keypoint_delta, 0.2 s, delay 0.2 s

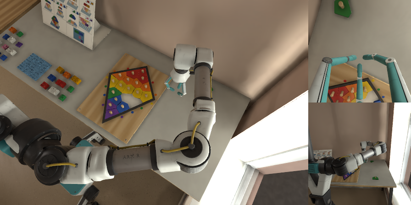R 103 870 451, 1 100 3, -57 3 -82, 22, tips 0 -17 200, 15 8 199, -15 9 200. Base. Camera 941, -1 92 40, 100 1 0

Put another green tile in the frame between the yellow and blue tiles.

R626503529519498486496500531t500500500i500500500m500500500
